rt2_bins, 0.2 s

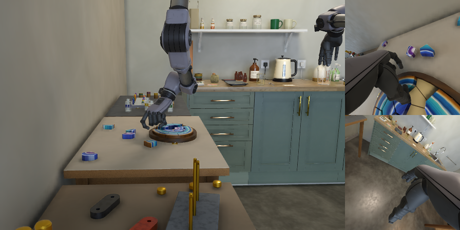R 344 -358 303, 0 0 -100, 100 0 0, 96, tips 15 -12 123, 26 105 124, 5 106 125, -16 106 122, -40 102 103. L 49 348 34, 0 0 -100, 82 -57 0, 29, tips 15 -17 109, 24 -77 110, 5 -44 67, -12 -41 59, -27 -38 54. Base. Camera -1265 -20 375, 96 21 -20, 22 -98 0

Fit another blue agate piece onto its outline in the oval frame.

0 128 128 128 128 128 128 0 128 128 128 128 128 128 128 128 128 128 128 128 128 128 128 121 139 134 128 127 104 177 128 128 128 128 128 128 128 128 130 128 129 130 128 128 130 128 128 128
